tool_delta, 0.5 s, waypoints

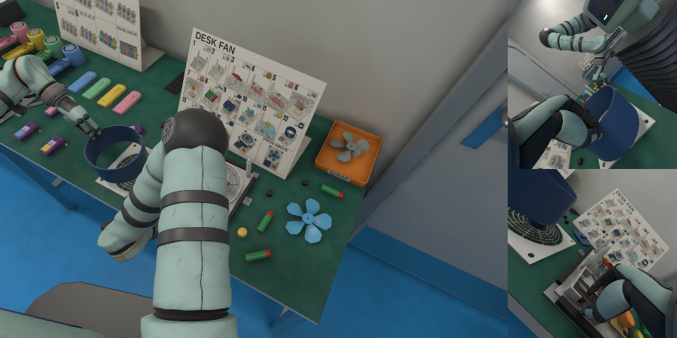R -183 711 309, 8 99 15, 46 -17 87, 8, tips 13 26 104, 13 55 106, 5 36 63. L -413 626 504, 25 96 -13, -85 29 45, 0, tips 13 -33 104, 18 -42 105, 3 -43 105. Base. Camera 738, 4 84 55, 100 -4 0

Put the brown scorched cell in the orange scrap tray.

R500499501500500500492t500508498i501489498m500500498 L500500500500500500500t506464477i496533474m501519486 B500500500
